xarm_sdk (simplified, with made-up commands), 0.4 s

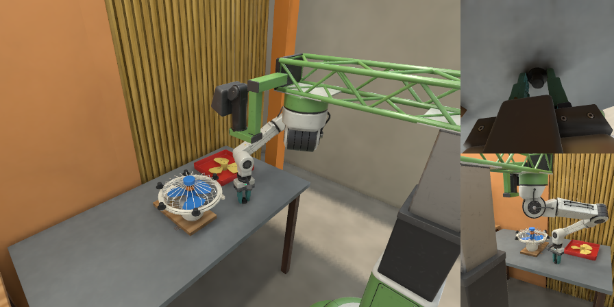R 633 -46 16, 0 0 -100, -36 -93 0, 33. Base. Camera -92 765 873, 62 -62 -48, -71 -71 -1
arm.set_servo_cartesian([632.8, -46.5, 15.9, -179.9, 0.2, -21.2])
arm.set_gripper_position(302)
base.move(0.0, 0.0, 0.0)

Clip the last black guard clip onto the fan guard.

arm.set_servo_cartesian([632.7, -46.3, 15.6, -179.9, 0.2, -21.2])
arm.set_gripper_position(4)
base.move(0.1, 0.0, 0.0)
